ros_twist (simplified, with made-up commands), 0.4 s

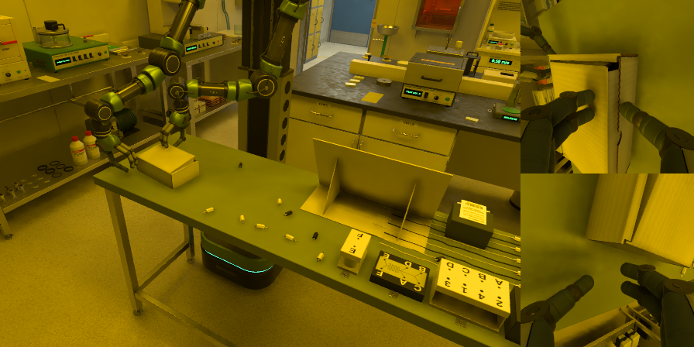R 602 -201 896, -18 59 -79, -23 75 62, 30, tips 0 -24 146, 12 24 147, -12 23 146. L 435 -137 937, 52 -13 -85, -82 21 -53, 28, tips 0 23 145, 12 -22 146, -12 -22 146. Base. Camera 1392 811 1608, -75 -41 -52, -50 87 4

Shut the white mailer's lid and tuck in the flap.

right_twist: {linear: {x: 0.000, y: 0.000, z: 0.000}, angular: {x: 0.00, y: 0.00, z: 0.00}}
right_gripper: {position: 0.031}
right_thumb: {thumb_x: 0.000, thumb_y: 0.000, thumb_z: 0.000}
right_index: {index_x: 0.000, index_y: 0.000, index_z: 0.000}
right_middle: {middle_x: 0.000, middle_y: 0.000, middle_z: 0.000}
left_twist: {linear: {x: -0.002, y: 0.000, z: 0.001}, angular: {x: 0.00, y: 0.00, z: 0.00}}
left_gripper: {position: 0.031}
left_thumb: {thumb_x: 0.000, thumb_y: 0.000, thumb_z: 0.000}
left_index: {index_x: 0.000, index_y: -0.002, index_z: 0.001}
left_middle: {middle_x: 0.000, middle_y: 0.000, middle_z: 0.000}
cmd_vel: {linear: {x: 0.000, y: 0.000}, angular: {z: 0.000}}
